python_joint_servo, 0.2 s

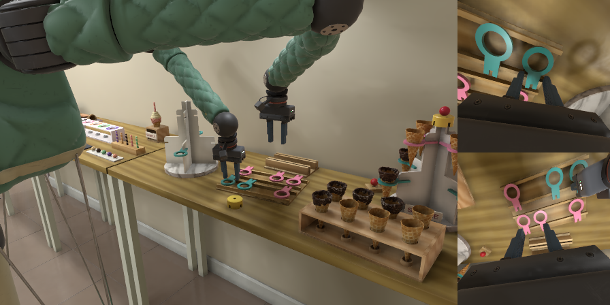R joints 98 46 -119 104 -90 67 -135, 762 -250 184, 0 0 -100, -21 98 0, 39. L joints 90 9 -126 98 -105 58 -61, 676 -100 32, 12 5 -99, -39 92 0, 39. Torso joints 859. Base. Camera -132 -1004 555, 63 71 -33, 74 -67 -4
right.servo_j([1.719, 0.801, -2.075, 1.821, -1.579, 1.162, -2.353])
right.gripper.move(0.039)
left.servo_j([1.574, 0.155, -2.198, 1.713, -1.827, 1.011, -1.059])
left.gripper.move(0.039)
torso.move(0.859)
base.move(0.000, 0.000, 0.000)

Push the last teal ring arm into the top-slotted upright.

left.servo_j([1.573, 0.154, -2.198, 1.710, -1.825, 1.011, -1.062])
left.gripper.move(0.000)
